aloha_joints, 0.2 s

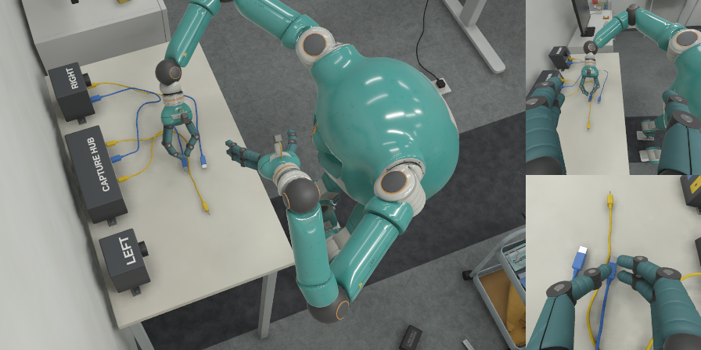R joints 92 88 -77 109 -50 44 -168, 502 -187 48, 11 68 -73, 97 7 21, 6, tips 0 -11 142, 12 13 144, -12 13 145. L joints 92 54 -3 119 -64 83 -93, 368 45 383, -2 -88 -47, -100 6 -7, 126, tips 0 75 145, 12 -74 147, -12 -74 147. Torso joints 391. Base. Camera 696 732 1621, -21 -43 -88, -92 39 3
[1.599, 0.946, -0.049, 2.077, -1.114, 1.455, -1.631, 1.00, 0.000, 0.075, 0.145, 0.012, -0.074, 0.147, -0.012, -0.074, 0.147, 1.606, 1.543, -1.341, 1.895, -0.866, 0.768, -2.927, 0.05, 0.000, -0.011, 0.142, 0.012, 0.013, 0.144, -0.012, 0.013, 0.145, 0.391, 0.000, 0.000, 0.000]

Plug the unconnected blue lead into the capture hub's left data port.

[1.599, 0.946, -0.049, 2.077, -1.114, 1.454, -1.631, 1.00, 0.000, 0.075, 0.145, 0.012, -0.074, 0.147, -0.012, -0.074, 0.147, 1.590, 1.535, -1.343, 1.890, -0.871, 0.755, -2.937, 0.11, 0.000, -0.018, 0.145, 0.012, 0.016, 0.146, -0.012, 0.016, 0.147, 0.391, 0.000, 0.000, 0.000]
